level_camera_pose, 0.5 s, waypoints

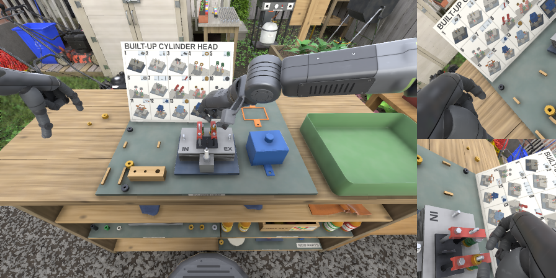R 18 355 395, 1 99 16, -82 -8 56, 9, tips 17 29 107, 18 64 108, 6 44 74, -10 40 66, -21 39 59. L -343 263 313, 0 100 0, -23 0 -97, 58, tips 15 4 124, 15 -94 125, 7 -43 75, -10 -40 66, -21 -39 60. Base. Head 0 45. Camera 495, 0 73 68, 100 0 0
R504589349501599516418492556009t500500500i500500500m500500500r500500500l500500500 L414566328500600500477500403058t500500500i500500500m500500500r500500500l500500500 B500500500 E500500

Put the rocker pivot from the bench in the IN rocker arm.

R524576342503599512429493570009 L404577343500600499486499401032t500485490i502524482m499499501l501500499
